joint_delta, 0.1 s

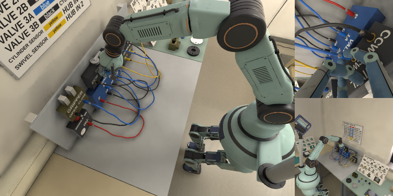R joints -4 27 74 -3 50 6, 636 40 205, 33 -1 -95, 95 0 33, 17, tips 0 28 102, 11 1 143, -11 0 143. Torso joints 216. Base. Camera 312 435 787, 17 -49 -86, -94 -34 1

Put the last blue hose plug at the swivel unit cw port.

R501506491504496497497t500500500i480499488m520499488 B500500500
